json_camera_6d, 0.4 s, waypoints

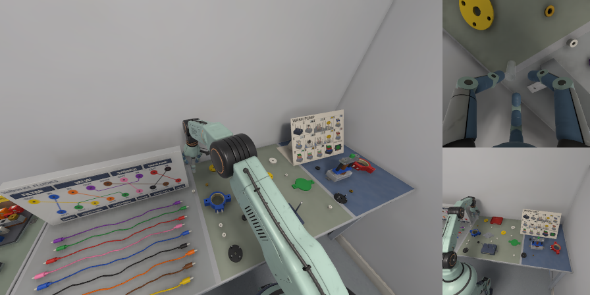R -166 91 847, -13 74 66, -70 40 -59, 47, tips 0 -31 146, 27 16 146, -27 16 146. Base. Camera 700, 0 -77 -64
{"arm": {"position": [-0.166, 0.091, 0.847], "rotation": [0.700, 0.536, -0.472, -0.702, 0.399, -0.589], "gripper": 0.047, "thumb": [0.000, -0.031, 0.146], "index": [0.027, 0.016, 0.146], "middle": [-0.027, 0.016, 0.146]}, "base": [0.000, 0.000, 0.000]}

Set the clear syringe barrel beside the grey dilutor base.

{"arm": {"position": [-0.166, 0.090, 0.855], "rotation": [0.700, 0.538, -0.470, -0.703, 0.399, -0.589], "gripper": 0.042, "thumb": [0.000, -0.026, 0.146], "index": [0.023, 0.014, 0.146], "middle": [-0.023, 0.014, 0.146]}, "base": [0.000, 0.000, 0.000]}
